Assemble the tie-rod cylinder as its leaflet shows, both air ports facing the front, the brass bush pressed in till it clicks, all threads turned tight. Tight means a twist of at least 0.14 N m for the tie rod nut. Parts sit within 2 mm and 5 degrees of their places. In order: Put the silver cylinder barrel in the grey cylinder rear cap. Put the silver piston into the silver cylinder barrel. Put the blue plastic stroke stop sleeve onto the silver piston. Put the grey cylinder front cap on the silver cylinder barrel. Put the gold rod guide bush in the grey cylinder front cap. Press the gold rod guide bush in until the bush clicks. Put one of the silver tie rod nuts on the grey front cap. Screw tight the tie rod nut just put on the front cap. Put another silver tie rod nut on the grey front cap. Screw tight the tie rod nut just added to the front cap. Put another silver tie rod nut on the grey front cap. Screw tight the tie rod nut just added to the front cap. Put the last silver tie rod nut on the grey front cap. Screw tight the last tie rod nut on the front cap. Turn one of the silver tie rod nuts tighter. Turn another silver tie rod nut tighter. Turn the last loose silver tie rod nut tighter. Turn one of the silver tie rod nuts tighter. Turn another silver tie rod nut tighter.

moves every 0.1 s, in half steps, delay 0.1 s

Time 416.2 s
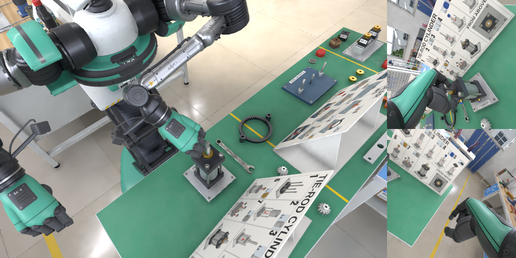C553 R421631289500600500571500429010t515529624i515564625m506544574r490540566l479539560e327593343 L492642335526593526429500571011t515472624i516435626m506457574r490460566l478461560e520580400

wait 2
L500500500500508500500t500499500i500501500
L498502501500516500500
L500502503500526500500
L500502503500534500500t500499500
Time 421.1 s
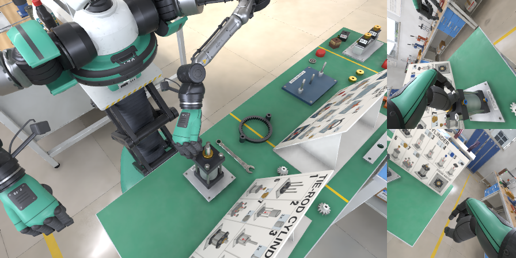C553 R421631289500600500571500429010t515529624i515564625m506544574r490540566l479539560e327594343 L493648336532593481553500585001t522463623i515438626m507455563r491459557l479459551e541582430

Lt500500499i500497500
Lt498504500i499496500m500500502r500500502l500501501
Lt495505501i499498500m500502504r500500504l500500503
Lt493506501i500500499m500501507r500501503l500501503
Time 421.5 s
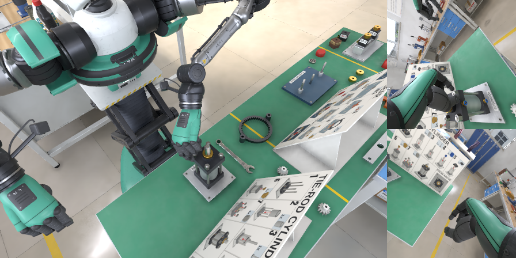C553 R421631289500600500571500429010t515529624i515564625m506544574r490540566l479539560e327594343 L493648335532593480553500585007t519468624i515435626m507456566r490459559l478459553e541582430

Lm500500505r500501506l501502504
Li500501500m500500504l501501505
hold
L500496503m500501504r500500502
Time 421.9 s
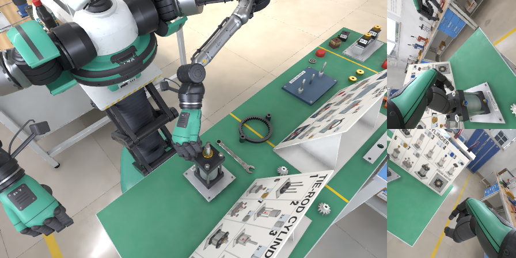C553 R421631289500600500571500429010t515529624i515564625m506544574r490540566l479539560e327594343 L493648336532593480553500585009t516471624i515435626m507457571r490460564l479461558e541582430

L500478503r500500502l500500502
L500454500e498474507
L500432500m499499502e493464510
L505422506500496500500e494462519
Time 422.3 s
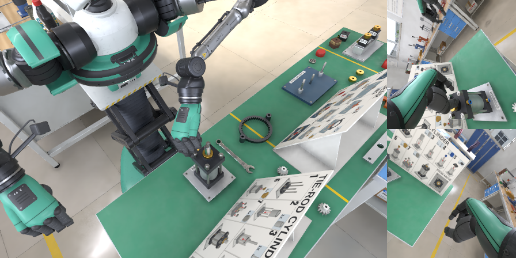C553 R421631289500600500571500429010t515529624i515564625m506544574r490540566l479539560e327594343 L493637336532593480553500585009t515471624i515436626m506457574r490460566l479461560e540577432

L527440530502484503500e504474542
L553464553504472509500
L568486569504462512500
L573500576505458514500
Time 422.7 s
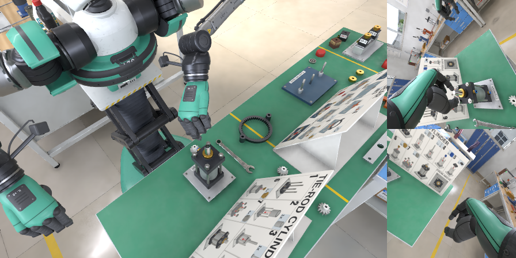C553 R421631289500600501571500429010t515529624i515564625m506544574r490540566l479539560e327594343 L502630346529595487536501593010t515471624i515436626m506456575r490460566l479461560e542575445

L576504576505458514500e508518588
L576504576504458512500e503518595
L576502576502458513500
L574502577501458514500
